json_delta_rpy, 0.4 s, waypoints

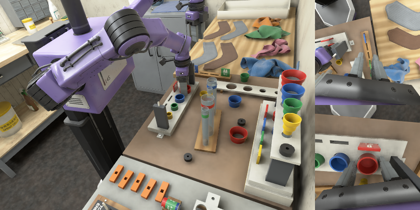R 366 138 36, 1 -1 -100, -12 99 -1, 59. L 398 315 196, 0 0 -100, 52 86 0, 24. Base. Camera 579 -599 583, -35 70 -63, 93 32 -16

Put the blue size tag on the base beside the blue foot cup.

{"right": {"position": {"x": 4.0, "y": -35.1, "z": 61.0}, "rotation": {"roll": 0.0, "pitch": -0.2, "yaw": 0.2}}, "left": {"position": {"x": -21.1, "y": -2.6, "z": -74.2}, "rotation": {"roll": 0.0, "pitch": 0.1, "yaw": 18.0}}, "base": {"forward": 0.1, "left": 0.0, "turn_left": 0.0}}
